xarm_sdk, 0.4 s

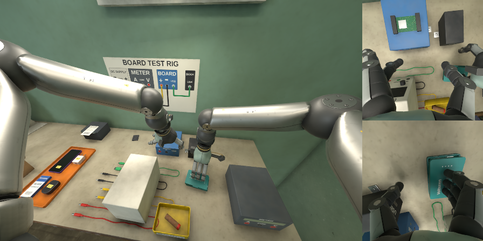R 500 -13 37, -6 1 -100, -99 12 6, 85, tips 0 -52 145, 23 51 146, 0 51 146, -23 52 146. L 529 143 151, 37 -5 -93, -13 -99 0, 83, tips 0 51 145, 23 -98 133, 0 -50 146, -23 -101 131. Base. Camera 138 17 595, 79 15 -59, 18 -98 0
right.set_servo_cartesian([500.0, -12.6, 37.1, 176.6, 0.4, -96.9])
right.set_gripper_position(574)
right.move_thumb(0.0, -51.6, 144.7)
right.move_index(23.0, 51.1, 145.6)
right.move_middle(0.0, 51.3, 145.8)
right.move_ring(-23.0, 51.5, 146.1)
left.set_servo_cartesian([528.6, 142.7, 150.9, -179.9, -22.1, -7.5])
left.set_gripper_position(562)
left.move_thumb(0.0, 51.1, 145.1)
left.move_index(23.0, -97.8, 133.4)
left.move_middle(0.0, -49.9, 146.5)
left.move_ring(-23.0, -100.9, 130.8)
base.move(0.0, 0.0, 0.0)

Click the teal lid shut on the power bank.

right.set_servo_cartesian([500.1, -14.1, 37.3, 180.1, 0.4, -97.0])
right.set_gripper_position(552)
right.move_thumb(0.0, -52.0, 144.7)
right.move_index(23.0, 47.9, 148.5)
right.move_middle(0.0, 47.2, 148.0)
right.move_ring(-23.0, 46.3, 147.3)
left.set_servo_cartesian([530.1, 142.8, 150.5, -179.9, -22.0, -7.5])
left.set_gripper_position(556)
left.move_thumb(0.0, 51.3, 145.0)
left.move_index(23.0, -102.4, 128.7)
left.move_middle(0.0, -49.7, 146.5)
left.move_ring(-23.0, -102.7, 129.0)
base.move(0.0, -0.1, 0.0)
